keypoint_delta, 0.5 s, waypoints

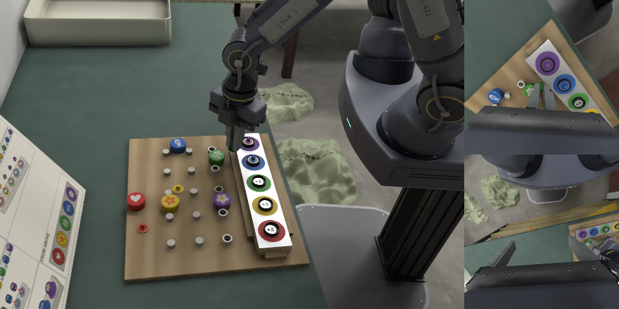R 194 373 972, 0 100 0, -2 0 -100, 110. L 48 617 717, 0 100 0, 80 0 -60, 8. Base. Camera 679, 5 67 74, 100 -7 0

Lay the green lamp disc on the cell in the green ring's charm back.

R500501500499499500499500500 L550486418496500503504500497
